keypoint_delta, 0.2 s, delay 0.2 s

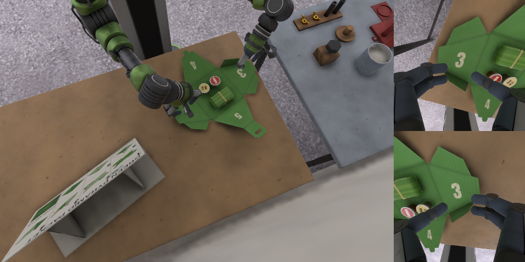R -31 818 343, 7 100 5, -86 8 -50, 39, tips 0 -29 129, 12 27 130, -12 27 130. L 211 817 531, -6 100 -6, -68 -8 -73, 39, tips 0 29 130, 12 -27 130, -12 -27 130. Base. Camera 1655, 2 96 29, 100 -2 0

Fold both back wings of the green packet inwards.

R518513442491493538528503500t500500500i500500500m500500500 L551514469471493516490501470t500499499i500500500m500500500 B500500500
